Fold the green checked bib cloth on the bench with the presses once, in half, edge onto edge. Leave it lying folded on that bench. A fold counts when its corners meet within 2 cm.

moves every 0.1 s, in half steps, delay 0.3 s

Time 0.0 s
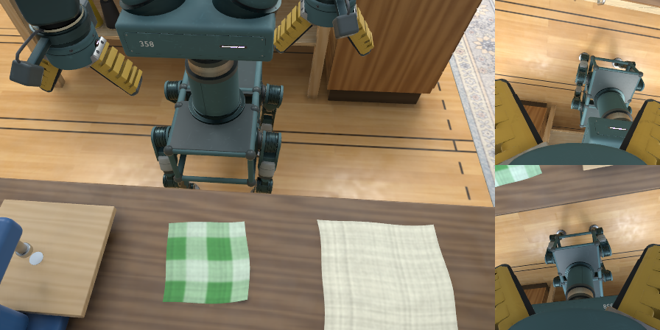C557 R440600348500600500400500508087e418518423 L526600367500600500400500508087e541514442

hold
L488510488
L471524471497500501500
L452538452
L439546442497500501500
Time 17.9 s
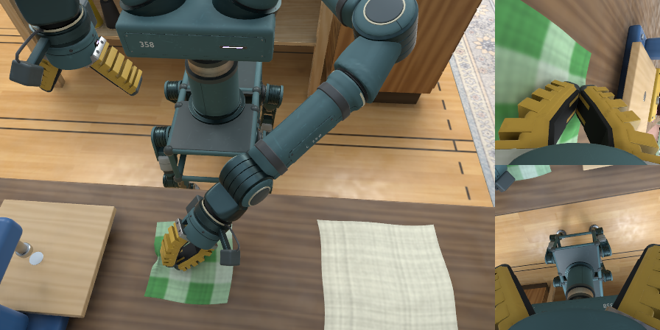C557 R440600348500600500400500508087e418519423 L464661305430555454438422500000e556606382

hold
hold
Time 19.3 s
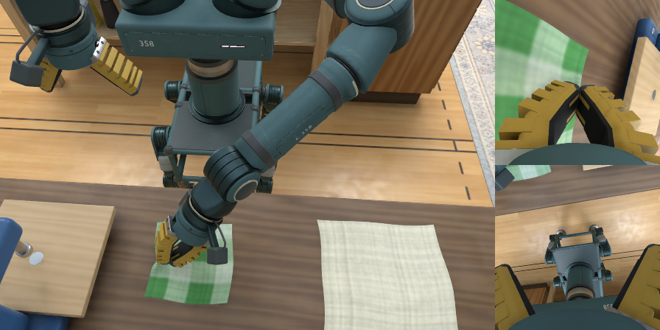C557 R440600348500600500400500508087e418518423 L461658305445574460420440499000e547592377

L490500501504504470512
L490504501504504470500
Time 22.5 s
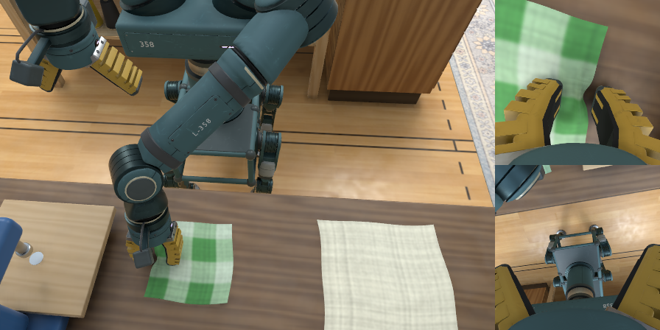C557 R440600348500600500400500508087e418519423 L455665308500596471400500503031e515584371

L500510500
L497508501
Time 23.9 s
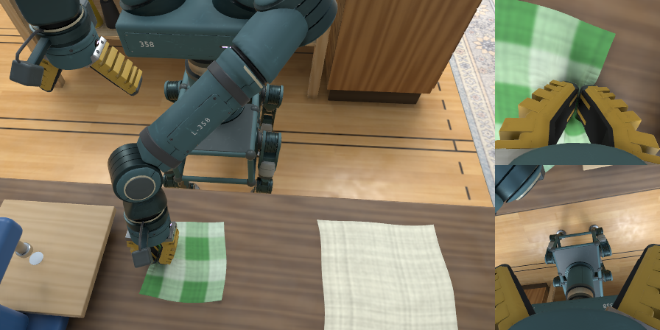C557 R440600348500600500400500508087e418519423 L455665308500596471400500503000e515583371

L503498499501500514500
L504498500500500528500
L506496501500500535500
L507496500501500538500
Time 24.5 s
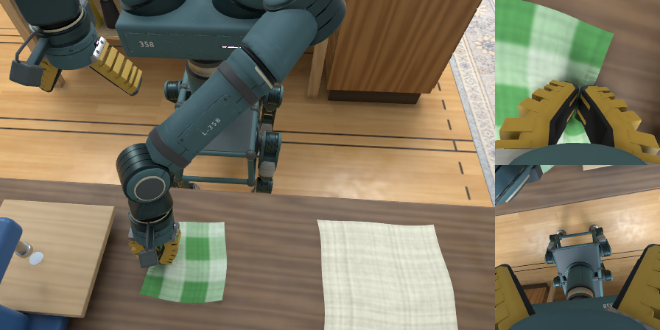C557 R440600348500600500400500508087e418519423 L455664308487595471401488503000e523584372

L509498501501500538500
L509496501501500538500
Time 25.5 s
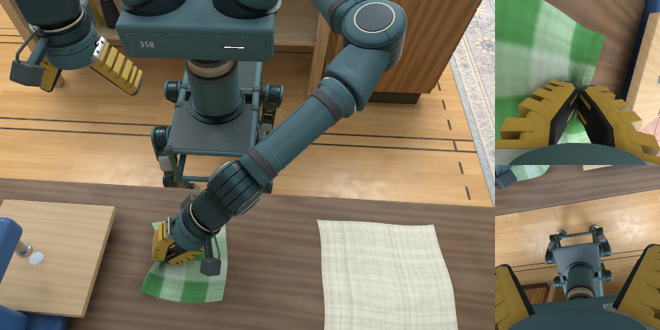C557 R440600348500600500400500508087e418519423 L460662308430566473431428502000e552610380

L517490499502500536500
L523486500501500533500
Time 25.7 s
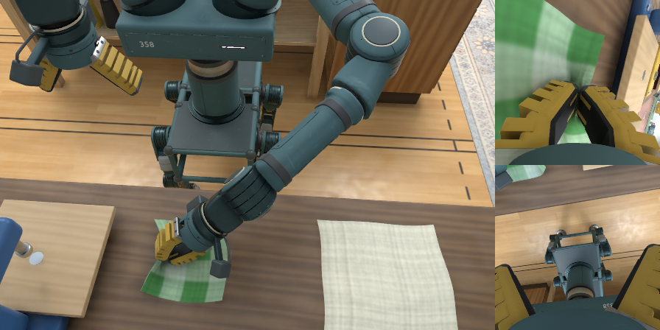C557 R440600348500600500400500508087e418519423 L461662308421555473442419502000e554621384

L531480500500500523500
L539478500
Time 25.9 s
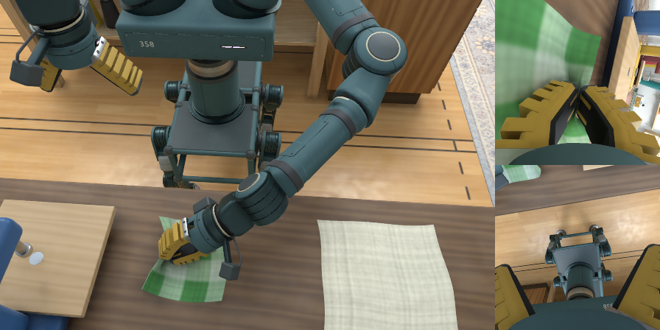C557 R440600348500600500400500508087e418519423 L462661308415545473453412501000e555629388

L540482499500500493500
L536492498499500478500
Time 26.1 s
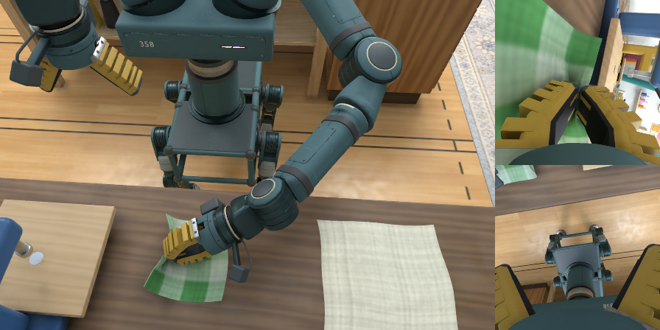C557 R440600348500600500400500508087e418519423 L465659308410535473463407501000e557634391

L533506499500500469500e522442490
L536514498500500465500e520438491
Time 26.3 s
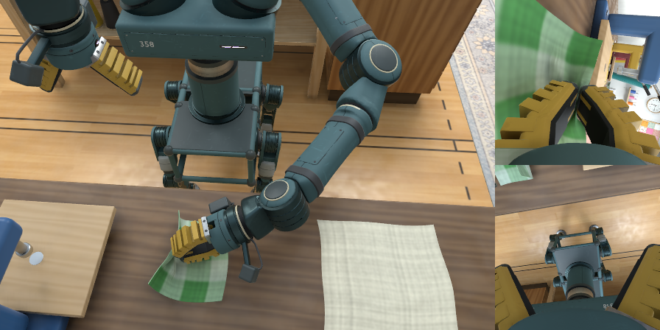C557 R440600348500600500400500508087e418519423 L469657308410534473465406501000e559632392

L533520499500500465500e512442488
L524520498499500471500
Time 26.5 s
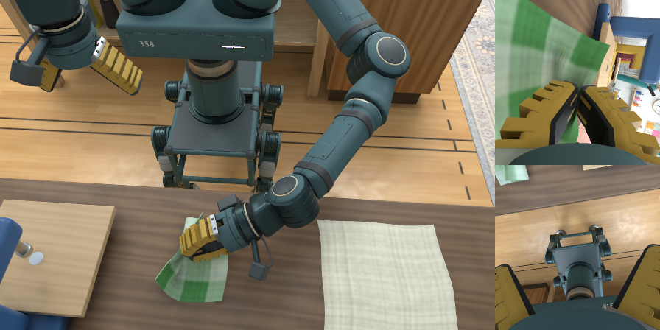C557 R440600348500600500400500508087e418519423 L473656307413541473457410502000e562626391

L513514501499500483500
hold
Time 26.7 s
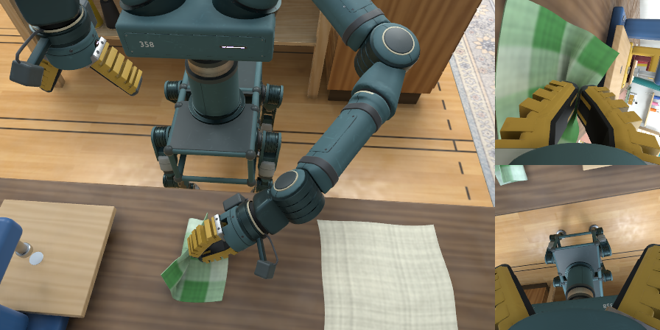C557 R440600348500600500400500508087e418519423 L477658307419552473446416502000e563620390

L502500501501500498500
hold
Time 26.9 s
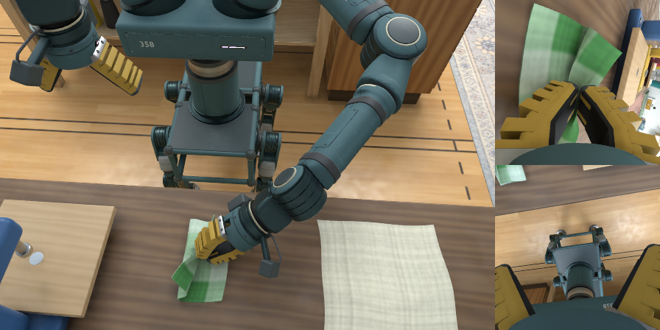C557 R440600348500600500400500508087e418519423 L479660307424559473438422502000e564617389

hold
hold
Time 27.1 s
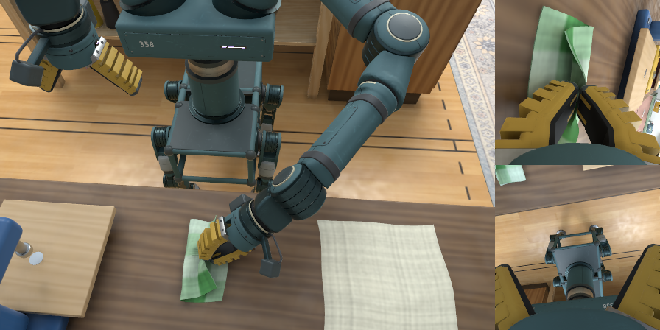C557 R440600348500600500400500508087e418519423 L479660307425560473437422502000e564617389

hold
hold
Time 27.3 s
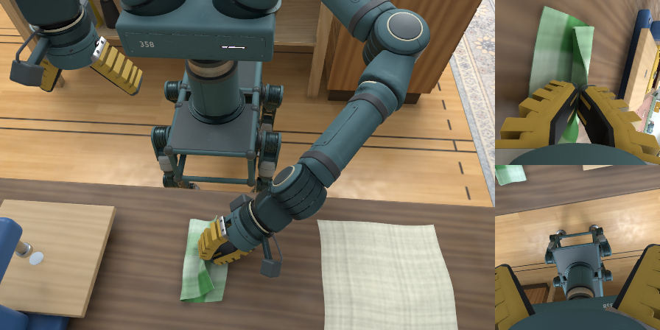C557 R440600348500600500400500508087e418519423 L479660307425560473437423502000e564616389

hold
hold
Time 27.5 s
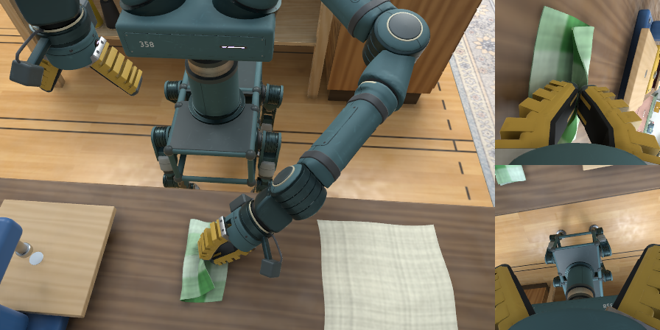C557 R440600348500600500400500508087e418519423 L479660307425560473437423502000e564616389

hold
hold
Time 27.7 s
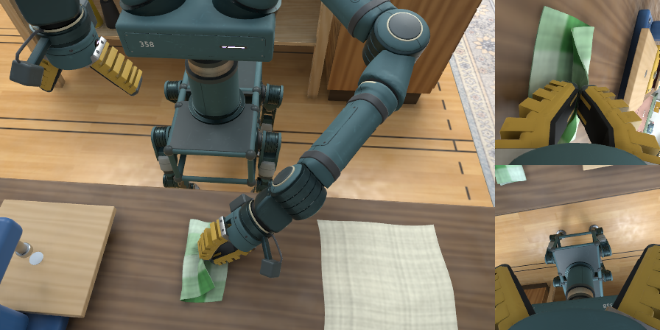C557 R440600348500600500400500508087e418519423 L479660307425560473437422502000e564616389

hold
hold
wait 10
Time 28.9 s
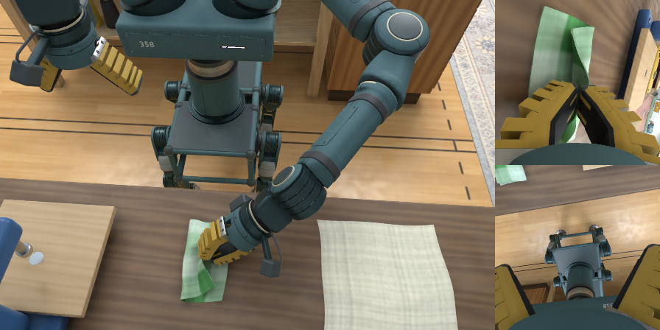C557 R440600348500600500400500508087e418519423 L479660307425560473437422502000e564616389

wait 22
L501500498500500500513
L505498499500500500515
L511486502
L516474505500500496531
L515464509503502488500
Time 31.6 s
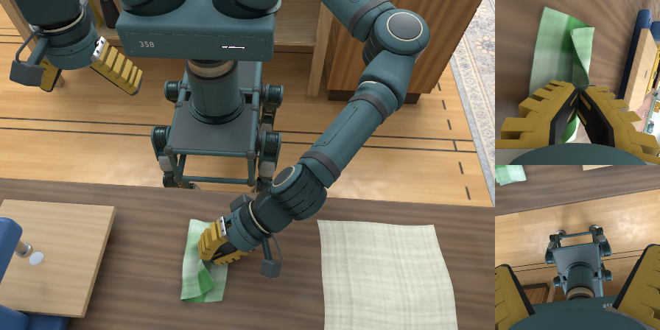C557 R440600348500600500400500508087e418519423 L480660307425560473437423502000e564616389

L514462515503502479540
L509458524503502472500
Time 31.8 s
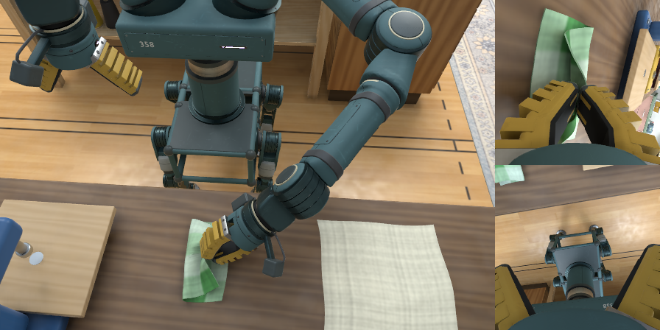C557 R440600348500600500400500508087e418519423 L481658308426561473436423502014e565614389

L505454531503504467526
L500454539505504465500e492400498
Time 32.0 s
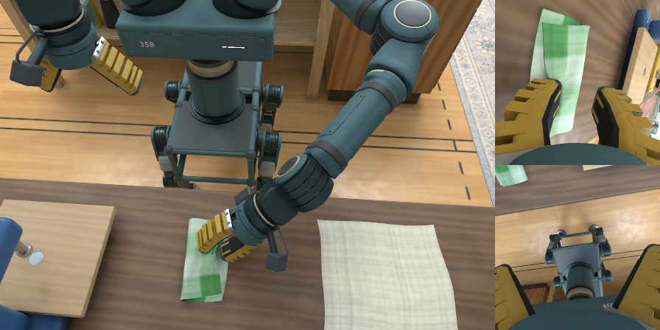C557 R440600348500600500400500508087e418519423 L483654309430567474431428501050e566607389

L497460545506504464515e483408497
L493464547506504464500
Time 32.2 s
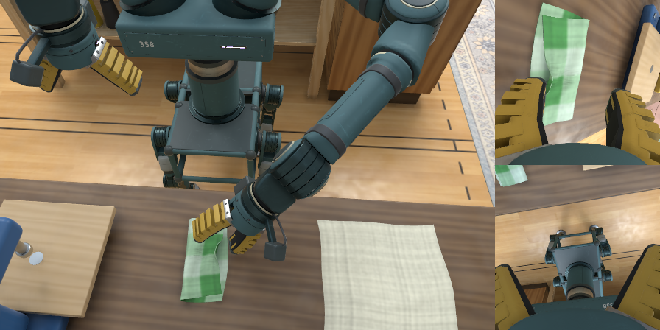C557 R440600348500600500400500508087e418519423 L483649312438574475423436501071e566596388

L489468549506504464500
L485474552506504464500
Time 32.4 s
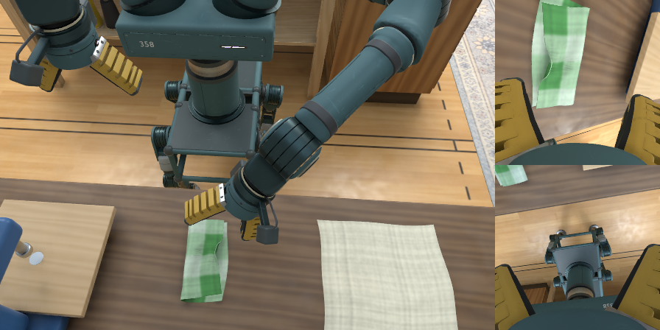C557 R440600348500600500400500508087e418519423 L483645317448582478416446501086e565586388

L482476552505502465500
L486482543505502473500
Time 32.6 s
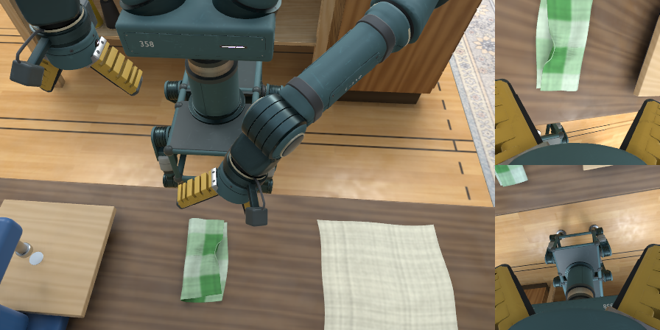C557 R440600348500600500400500508087e418519423 L482642322458588480409458502086e562577388

L489488533503502479500
L494496517503502488500
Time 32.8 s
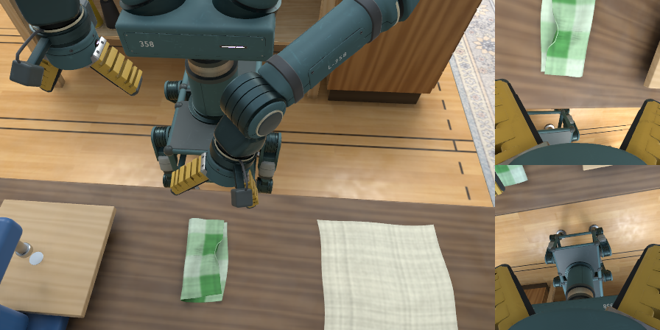C557 R440600348500600500400500508087e418519423 L480639327470593481405469502086e558569388

hold
hold
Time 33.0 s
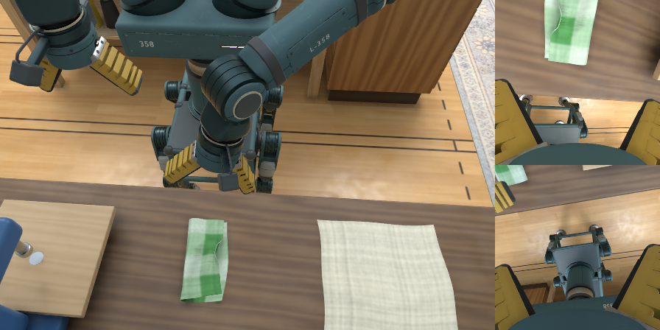C557 R440600348500600500400500508087e418519423 L479638331477596482403477502086e555565388

hold
hold
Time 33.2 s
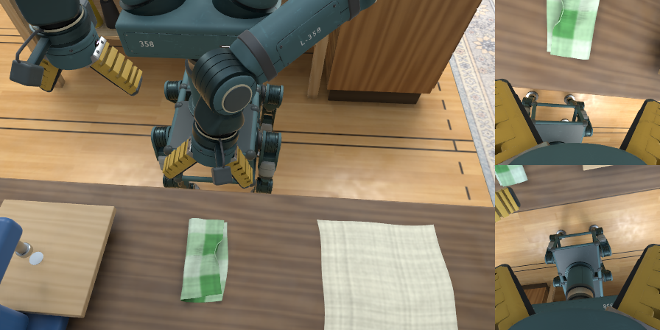C557 R440600348500600500400500508087e418519423 L479638332479596483402479503086e553564388

hold
hold
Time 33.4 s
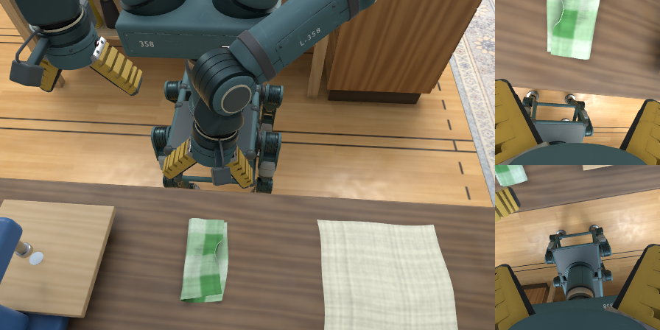C557 R440600348500600500400500508087e418519423 L479638332479596483402479503086e553564388

hold
hold
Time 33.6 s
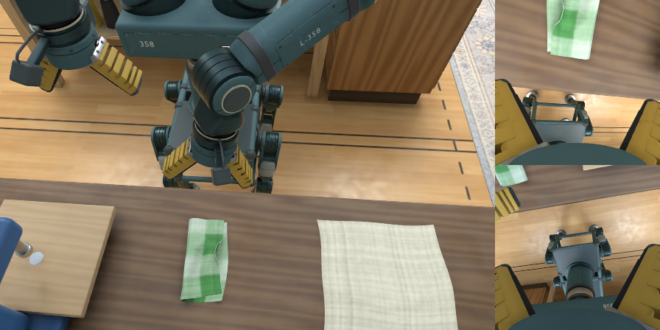C557 R440600348500600500400500508087e418519423 L479638332479596483402479503086e553564388

hold
hold
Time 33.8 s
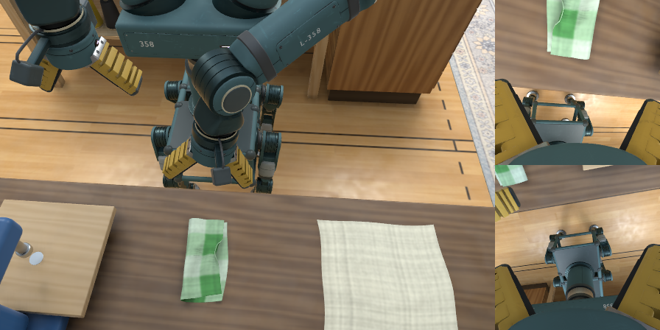C557 R440600348500600500400500508087e418519423 L479638332479596483402479503086e553564388

hold
hold
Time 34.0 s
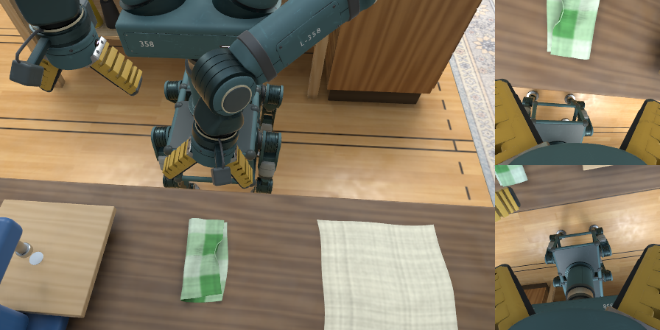C557 R440600348500600500400500508087e418519423 L479638332479596483402479503086e553564388

done
